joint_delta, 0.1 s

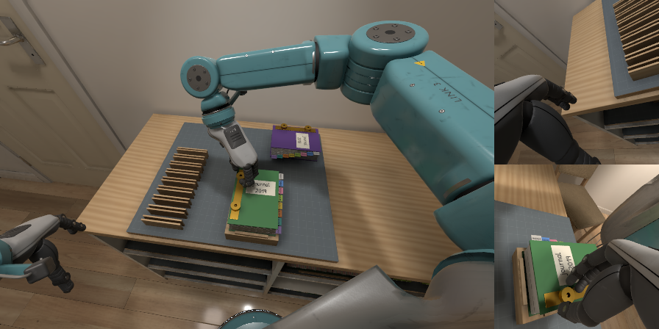R joints 106 23 -100 89 119 -100 -127, 447 -129 128, 10 2 -99, -97 -21 -11, 24, tips 15 27 125, 24 66 126, 6 67 125. L joints 25 31 -12 144 27 -114 35, 411 237 102, -8 0 -100, -100 0 8, 96, tips 15 12 123, 21 -106 124, 4 -106 125. Torso joints 219. Base. Head -23 50. Camera 177 -30 507, 59 -25 -77, -39 -92 0

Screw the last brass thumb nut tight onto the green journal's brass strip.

R524424436470473433279499t500500500i500500500m500500500 L501500500500501499500500 B500500500 E500500
